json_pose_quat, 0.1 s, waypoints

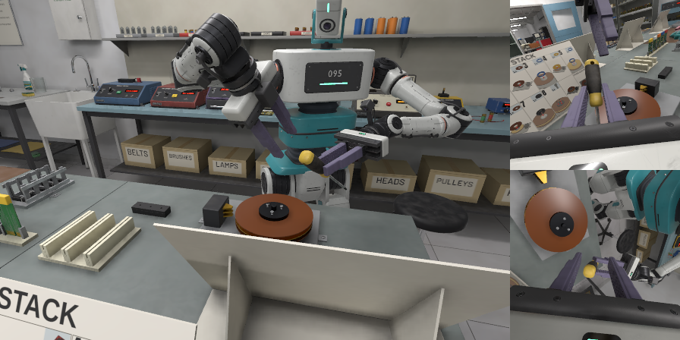R 475 -280 262, -28 55 -78, -51 61 61, 56. L 486 -187 193, 38 -90 -20, -93 -37 -7, 30. Base. Camera 1046 -474 463, -89 20 -41, 22 97 -1
{"right": {"position": [0.475, -0.280, 0.262], "rotation": [0.049, 0.302, -0.895, -0.325], "gripper": 0.056}, "left": {"position": [0.486, -0.187, 0.193], "rotation": [0.330, 0.629, -0.454, 0.537], "gripper": 0.030}, "base": [0.000, 0.000, 0.000]}

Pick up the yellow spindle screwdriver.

{"right": {"position": [0.485, -0.272, 0.266], "rotation": [0.038, 0.192, -0.899, -0.392]}, "left": {"position": [0.471, -0.192, 0.201], "rotation": [0.342, 0.605, -0.461, 0.552], "gripper": 0.000}}
